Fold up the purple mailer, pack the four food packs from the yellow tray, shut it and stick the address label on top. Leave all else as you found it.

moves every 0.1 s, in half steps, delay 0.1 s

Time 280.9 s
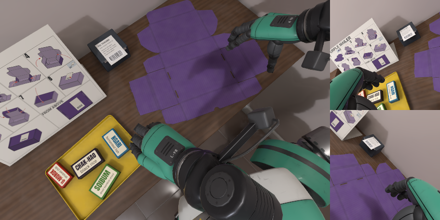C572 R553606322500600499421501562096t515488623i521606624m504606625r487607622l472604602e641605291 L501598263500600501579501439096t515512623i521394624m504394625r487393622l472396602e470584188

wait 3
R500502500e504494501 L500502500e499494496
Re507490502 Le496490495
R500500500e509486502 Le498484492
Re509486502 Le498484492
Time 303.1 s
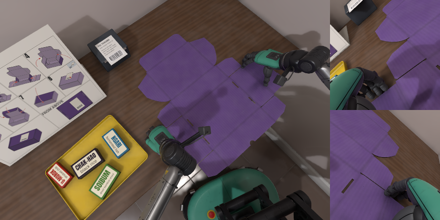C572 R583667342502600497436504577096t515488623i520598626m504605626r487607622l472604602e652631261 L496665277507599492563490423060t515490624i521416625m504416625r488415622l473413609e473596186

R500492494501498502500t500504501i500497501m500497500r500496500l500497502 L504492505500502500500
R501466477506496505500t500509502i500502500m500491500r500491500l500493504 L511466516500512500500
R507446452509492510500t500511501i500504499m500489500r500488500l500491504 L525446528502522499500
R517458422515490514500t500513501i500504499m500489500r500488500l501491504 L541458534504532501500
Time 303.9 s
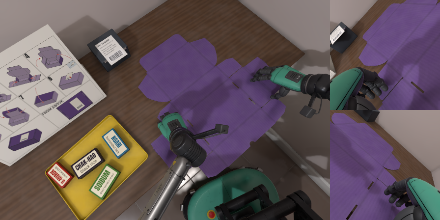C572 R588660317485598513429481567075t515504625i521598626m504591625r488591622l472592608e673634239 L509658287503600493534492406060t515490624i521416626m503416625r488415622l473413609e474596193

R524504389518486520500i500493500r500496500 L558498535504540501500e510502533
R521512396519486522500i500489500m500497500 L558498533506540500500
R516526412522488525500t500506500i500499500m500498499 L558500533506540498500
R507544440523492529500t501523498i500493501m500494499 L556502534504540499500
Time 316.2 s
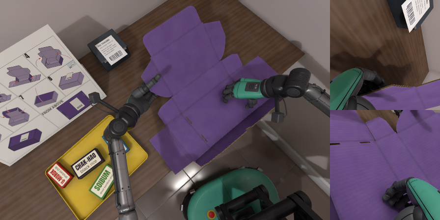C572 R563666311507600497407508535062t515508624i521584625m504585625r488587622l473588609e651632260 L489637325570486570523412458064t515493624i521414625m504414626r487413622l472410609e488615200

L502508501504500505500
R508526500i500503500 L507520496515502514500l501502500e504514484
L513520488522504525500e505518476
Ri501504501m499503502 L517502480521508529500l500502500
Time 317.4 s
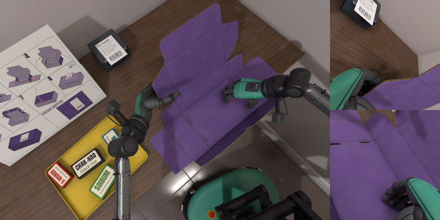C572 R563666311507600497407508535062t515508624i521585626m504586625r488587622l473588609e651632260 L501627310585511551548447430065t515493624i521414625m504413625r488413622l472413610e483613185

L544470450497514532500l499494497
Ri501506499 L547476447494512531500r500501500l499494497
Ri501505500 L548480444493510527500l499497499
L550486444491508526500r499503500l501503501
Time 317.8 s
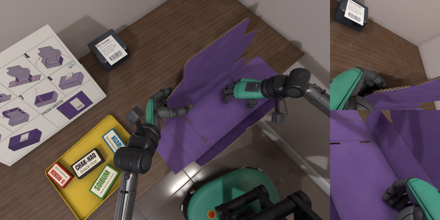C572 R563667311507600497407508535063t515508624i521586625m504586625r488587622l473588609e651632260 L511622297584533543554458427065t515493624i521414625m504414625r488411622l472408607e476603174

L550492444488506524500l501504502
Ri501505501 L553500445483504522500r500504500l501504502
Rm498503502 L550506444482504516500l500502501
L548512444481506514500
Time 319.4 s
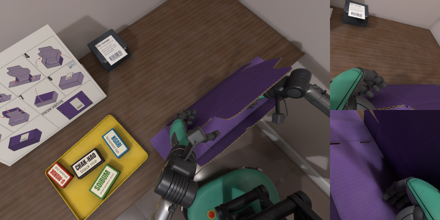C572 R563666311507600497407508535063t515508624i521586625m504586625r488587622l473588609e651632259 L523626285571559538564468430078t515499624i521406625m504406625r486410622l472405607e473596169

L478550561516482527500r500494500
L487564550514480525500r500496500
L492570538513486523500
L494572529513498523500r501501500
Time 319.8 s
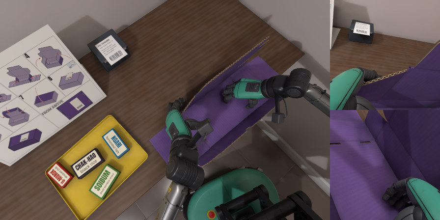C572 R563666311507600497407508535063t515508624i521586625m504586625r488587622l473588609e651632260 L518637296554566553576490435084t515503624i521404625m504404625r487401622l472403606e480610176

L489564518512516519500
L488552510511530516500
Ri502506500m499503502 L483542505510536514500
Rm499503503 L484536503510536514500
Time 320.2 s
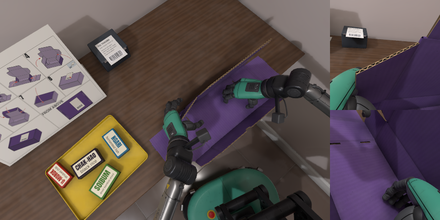C572 R563666311507600497407508535063t515508624i521586625m504586625r488587622l473588609e651632260 L516648298555568549564504423084t515503624i521404625m504404625r488403622l472403606e480610175

L482534501510536512500
L483534499510534512500
Rm498503502 L485542500511524516500
L498548501510510520500
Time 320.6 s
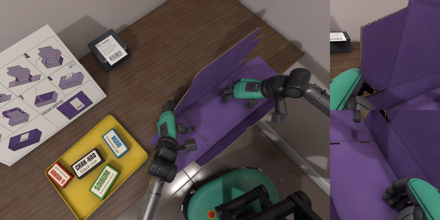C572 R563666311507600497407508535064t515508624i522589625m504585625r488587622l473588609e651632260 L513655297558570541544515412084t515503624i521404625m504404625r488403622l472403606e476603177

Ri500502500 L513542502505490517500
Ri499501500m498504502 L518528505502472514500e564592469
L516516506500462508500e576596467
L517508508500458506500e582588476
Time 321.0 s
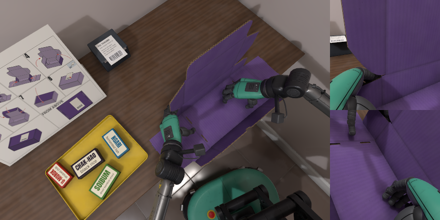C572 R563666311507600497407508535064t515508624i522589625m504585625r488587622l473588609e651632260 L515661298545574550553522418084t515503624i521403625m504404625r488403622l472403606e486618173

Ri499500500m499505502 L517506508499456504500e587582485
L517506508499456504500i500502500
Ri499499500 L519510507499460502500i500502501
L519516507499464502500
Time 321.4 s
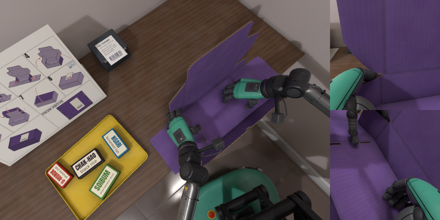C572 R563666311507600497407508535064t515508624i522588625m503585625r488587622l473588609e651632260 L517661299530575559571524434084t515503624i521403625m504404625r488403622l472403606e498629171

Ri499498500 L516526504501472504500i500503501
Rm500506502 L513534502501482504500i500505501
Ri499497501 L507528502i500505501
Ri499496501 Li500505501
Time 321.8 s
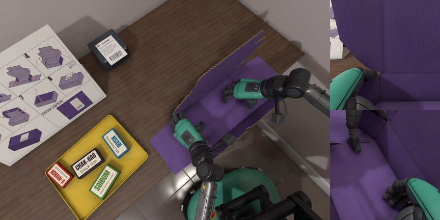C572 R563666311507600497407508535064t515508624i521588625m503585625r488587622l473588609e651632260 L518663299518574564580527446085t518502624i522401625m504404625r488403622l472402606e512637172

Lt496500500i499506501
Ri499495500 Li499507501
Lt494501500i499507502
R516508512493504492500t500494500i499501500m501513501r500506500l500505498 L505526503t494503500i499504502m500498500r500498500l499499500
R529476527493508496500t500492500i499505500m501518500r500508500l500507497 L503528503t493504500
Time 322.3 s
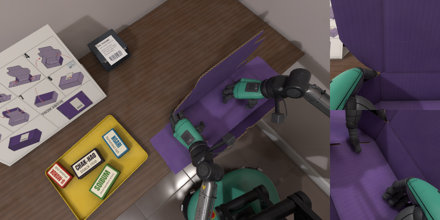C572 R564666311508600496407509536066t515507624i521587626m504588626r488588622l473590609e651632260 L518663299519575564580526446085t518502625i522401625m504403625r488402622l472402606e511637172

R544462550488518503500i499506500m500517500l500506498 L503530503i498506502l500498499
R557468565487526512500t500496500i500504499m500504499e516494506 Lt492504499l500498499
R569490571484532515500m500494499 Lt491504498
R571500573484532517500i501501500m500492500 Lt495500500i499504501m500501500r500504500l500503501
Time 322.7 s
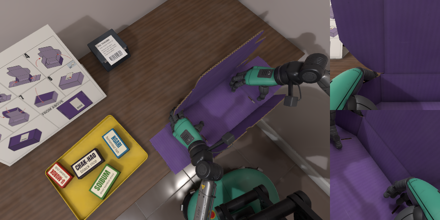C572 R574661321500599487413506549082t515499624i520593625m504600625r488594622l473596607e655631261 L518663299519574564580526446087t518503625i521401626m504402625r488401622l472402606e511637172

R571502573487532519500 Lt497494501i500505501m500503500r500506500l500504502
R571502573487534519500 Lt497489501i500507501m500504500
R571504573485534519500 Lt497488501i500508501
R571504573485532519500 Lt496490501
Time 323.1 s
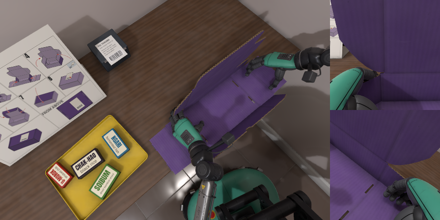C572 R588661335483596479426502568080t515499624i521594625m504595626r488594622l473596607e659629261 L518663299519575564580526446079t520498626i522402625m504406625r488407622l472406607e511637172

R550504577488528516500 Lt495498500i499504501m500499500
R510504585493522512500 Lt495503499i499502501
R467502587496514507500 Lt495505499i499502501m500498500
R441502584 Lt495506499i499503501
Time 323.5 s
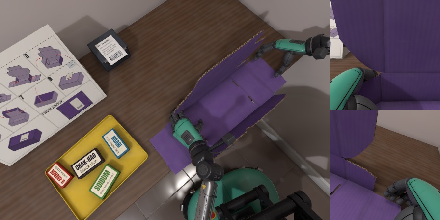C572 R591661351471593476438500578080t515499624i521594625m504595626r488594622l473596607e654625268 L518664299518574564580527446079t520496626i522400625m504405625r488407622l472406607e512637172

R433502555 Lt495507499i499503501
R438502508 Lm500499500
R447504468 Lt495507499i499503501
R454502451 Lt494508499
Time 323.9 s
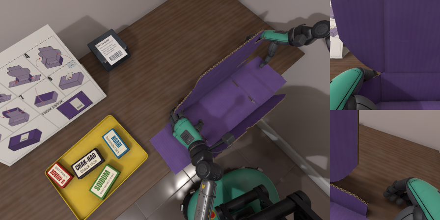C572 R580661356471593476438501579080t515499624i521594625m504595626r488595622l473596607e646621274 L518664300519574564580526446081t521497626i522399625m504404625r488407622l472406607e511637172

R473502445 Li499503501
R505502440
R526504434 Lt494507499i499504501
R527504429 Lt495503499i499506501m500501500
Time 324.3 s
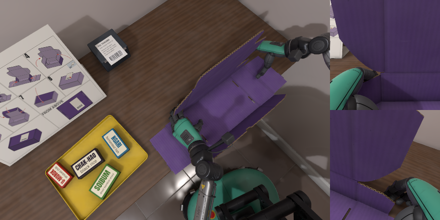C572 R579661342471593478439500579080t515499624i521594625m504595626r488595622l473596607e651629264 L518664300519575564580526446081t521496627i522399625m504403625r488407622l472406607e511637172

R512504428 Lt495500499i499507501m500502500
R493504425 Lt495496500i499508502l500501500
R471502431 Lt495499500i499506501
R451504439i501498500 Lt495502500i500504501
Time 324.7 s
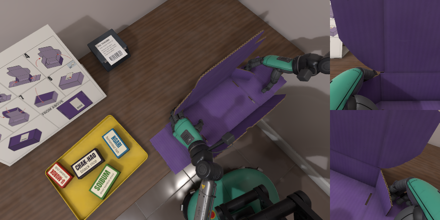C572 R578661327470593478439499579081t515499624i520595625m504595626r488595622l473596607e657634253 L518664299519575564580526446078t521496626i521401625m504405625r488407622l472407608e511637172

R453502460 Lt494504499i500503501m500499500l500499500
R470504477 Lt494506499
R491502497i502499500 Lt494508498i499501500m500498500
R499504502498498501500i502500500 Ll500499500
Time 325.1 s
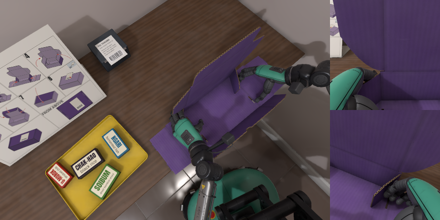C572 R573661322470593478439500579080t515499624i520593625m504595626r488595622l473596607e655636251 L518664299520575564580525446077t521495626i522401625m504404625r488407622l472406607e511637172

Ri502500500 L504524501499496502500t494509498i500501500l501500500
hold
R499502502 Lt493509499
R504502507500500500500i501501501 Li500500501l499500500
R530502531508510498500 L502526501t493510499
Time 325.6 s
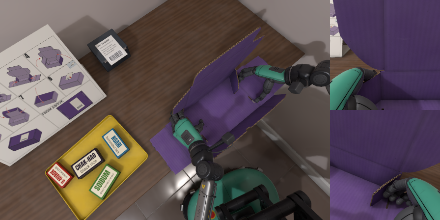C572 R572661322470593477438500579080t515499624i521593625m504595626r488595622l473596607e655636252 L518664299519575564580525446079t522495626i521401625m504403625r488407622l473406607e511637172

R563502557515520495500
R585502569518524497500i499500500 L504528501
R593502567515522502500i499500499e531498487
R595504562511522503500
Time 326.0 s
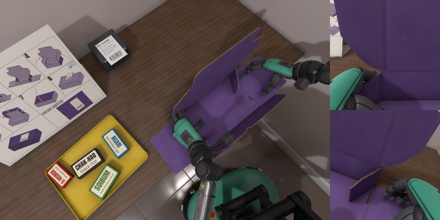C572 R585661332470595490449493585080t515499624i522594626m504595626r488595622l473596607e661635250 L518664299520575564580525446080t523496626i522399625m504403625r488407622l472406608e511637172

R596504549507520504500
R586504508505514503500
R574504461502508501500
R563502429
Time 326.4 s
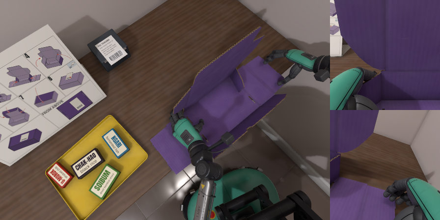C572 R603662338466594498459487590080t515499624i521594625m504595626r488595622l473596607e670635242 L518664300520575563580524446080t524497626i522400626m504403625r488407622l472406608e511637172

R548502421 Lt491508499
R506504436
R464504456 Lt491507499i499503500
R436504475 Lt492503499i499505500m500501500
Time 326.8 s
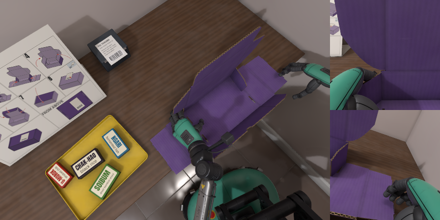C572 R610662325466594499461487591080t515499624i521594625m504595626r488595622l473596607e676634231 L518664299520575564580524446080t524496627i522400626m504403625r488407622l472406608e511637172

R430502489 Lt492499500i500506501m500502500
R433502522 Lt492500500i500504501
R437502554 Lt491501499m500502500r500502500l500501500
R431500562500496500500 Lt491504499i500501500
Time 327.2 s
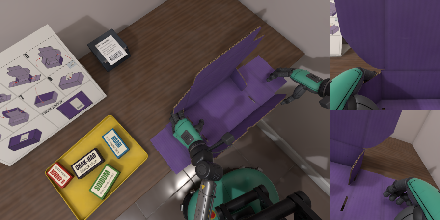C572 R596662324466594499460487591080t515499624i521594625m504595626r488595622l473596607e667638237 L519665299520575563580524446075t524494627i521404626m504405625r488407622l472406608e511637172

R420498548498490499500 Lt491506499
R411498522493482496500e438496560 Lt491507499i500499500m500499500
R411500503490478495500t501502501
R441502497493484496500t501503501 Lt491508499
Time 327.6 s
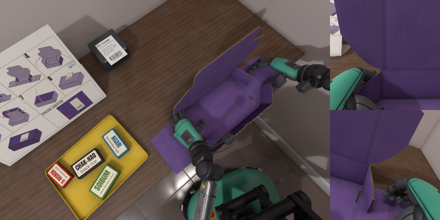C572 R580661331469595492452491587082t514497624i521594625m504595626r488595622l473596607e655637249 L519665299520575563580524446076t524495626i521403626m504405625r488409622l473411609e512637172

hold
Rt501503501
hold
hold
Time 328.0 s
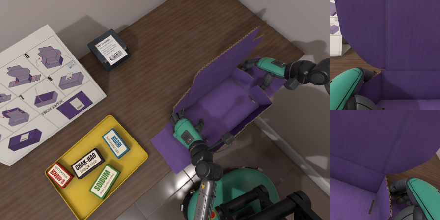C572 R575661330471595489447493585080t514500625i521594625m504595626r488595622l473596607e653636251 L519665299520575564581524446077t524496626i521403626m504405625r488409622l473411609e512637172

R485502490498496499500t502500500 L502526501
R471504479495490497500t501497500i500502501m500502500r500502500l500502499 Lt491508499
R462504471493488496500t501492499i500506500m500507500r500507500l499505497
R465504473493488496500t501489498i501511499m500511500r500508500l499508496
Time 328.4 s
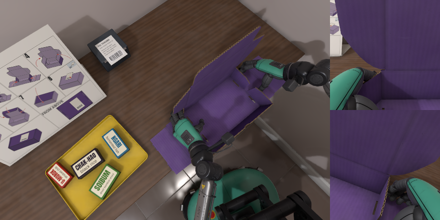C572 R572661327472595486444495583082t514499625i520595626m504596626r488596622l473596607e651636252 L519665299520575564581524446077t525495626i521403626m504405625r488409622l473411609e512637172

R465504473494488495500t501490498r500508500
R468504476495490497500t501492498i502508498r500506500l499506497
R472504481i501505498m500503499 L502526501t490508499
R478502488t502497499i500502499m500504499
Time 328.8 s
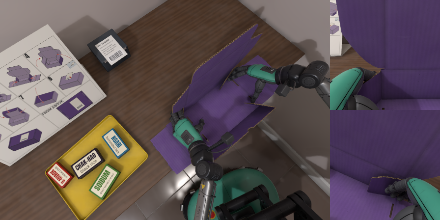C572 R566661321476595481438500579096t514487623i521606624m504604626r487606622l472604603e649636252 L519665299520575563580524446077t525496626i521403626m504405625r488409622l473411609e512637172

R483502491t503498499
R491502497i500499501m501504499
R525500522m501504499
R563496552t501500500m502504499
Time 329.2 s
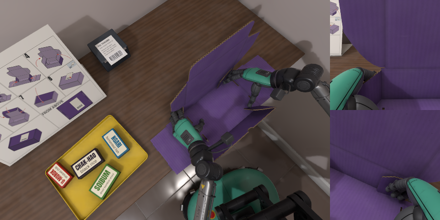C572 R563661319475595481438500579096t516486622i521607624m503605626r487607622l472604602e648636252 L518665299520575563581524446077t526496626i521403626m504405625r488409622l473410609e511637172

R588494572
R592494573500500500500t500501501m500501500
R593496562508500500500t499502501m499498501
R595498547519500501500
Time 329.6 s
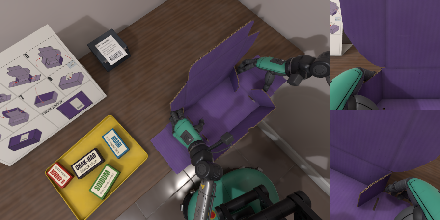C572 R580660332476595481438500578096t516486622i521606624m505609625r487607622l472604602e656633257 L518665299520575563581524446077t526496626i521403626m504405625r488409622l473410609e511637172

R590502522530498502500
R580504503534498502500
R571506494538498503500
R568508490538500503500
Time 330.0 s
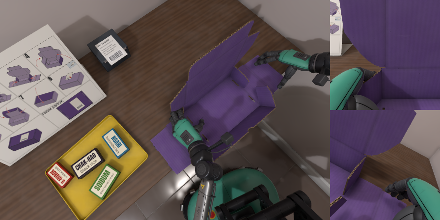C572 R597660337474597501437483576096t516488623i521606624m504607626r487607622l472604602e669633247 L518665299521575563581524446077t526496626i521403626m504405625r488409622l473410609e511637172

R567512488537498506500
R566516485537498506500
R563522479534496511500e546488424
R556530471532494518500e541486425
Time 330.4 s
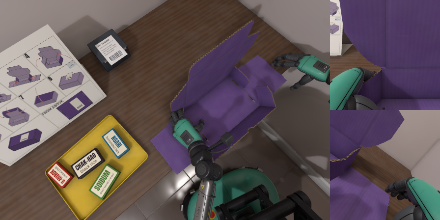C572 R610662335470592526438460568096t516488623i521606624m504606626r487607622l471604602e680632231 L518665299521574563581524446077t526496626i521403626m504405625r488409622l473410609e511637172

R551540466530492523500e518494428
R548550463526492524500e480514427
R543554462524490526500e440532432
R539556461525490528500e421538450
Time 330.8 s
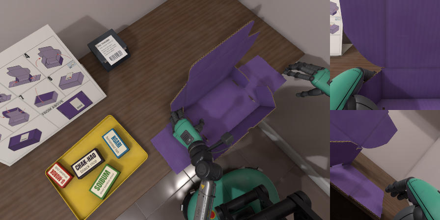C572 R620669328455579541442439554096t516488623i521606624m504606626r487607622l471604602e678634217 L518665299520575563581524446077t526496626i521403626m504405625r488409622l473410609e511637172

R527564471525490528500
R512576484523490529500
R495586497523490529500e438526558
R484586509521492529500e448516586
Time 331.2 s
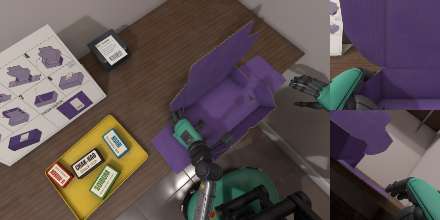C572 R624681322438561550453420538096t516488623i521606624m504606626r487607622l471604602e663640218 L518665299520574564581524446077t526495626i521403626m504405625r488409622l473409609e512637172

R460564528520496525500
R437536548516498520500
R442514542510498512500
R471506521
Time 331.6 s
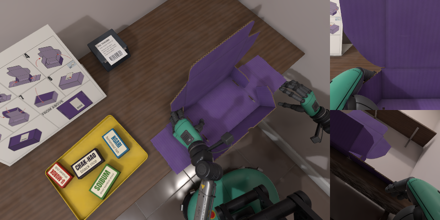C572 R615690329427541555467409524096t516488623i521606624m504606626r487607622l471604602e653640238 L518665299520575563581524446077t526496626i521403626m504405625r488409622l473409609e512637172

R495504506498500501500
hold
hold
hold
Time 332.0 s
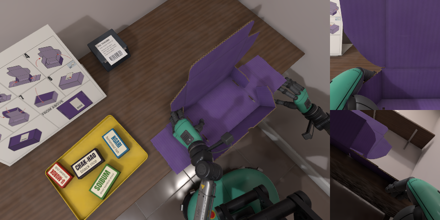C572 R613691330427541555468409524096t516488623i521606624m504606626r487607622l471604602e652640239 L518665299520575563581524446077t526496626i521403626m504405625r488409622l473409608e512637172

hold
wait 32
R500476506496498495500 L504526501
R500450508493498492500
R498432509488498489500
